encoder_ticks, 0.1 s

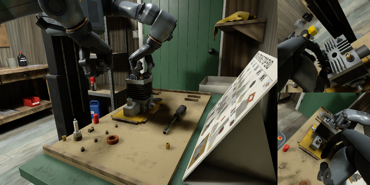R joints 11 62 -12 109 98 -83 -67, 464 -289 216, 0 0 -100, -5 100 0, 0, tips 17 34 107, 25 58 109, 6 44 75, -13 40 67. L joints 72 13 -73 63 108 -95 -111, 481 -61 177, 0 -1 -100, 99 14 0, 2, tips 17 -34 107, 25 -60 108, 6 -45 64, -14 -42 57. Torso joints 799. Base. Camera 848 -650 301, -53 81 -26, 84 54 -5
2171,2749,1910,3285,3158,1100,1287,0,17,34,107,25,58,109,6,44,75,-13,40,67,2865,2195,1217,2762,3279,972,790,2,17,-34,107,25,-60,108,6,-45,64,-14,-42,57,799,0,0,2048

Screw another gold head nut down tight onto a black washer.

2171,2749,1910,3288,3157,1101,1290,0,17,34,107,25,58,108,6,44,75,-13,40,67,2839,2245,1234,2825,3280,1040,913,1,18,-35,107,25,-60,108,6,-45,64,-13,-42,57,799,0,0,2048
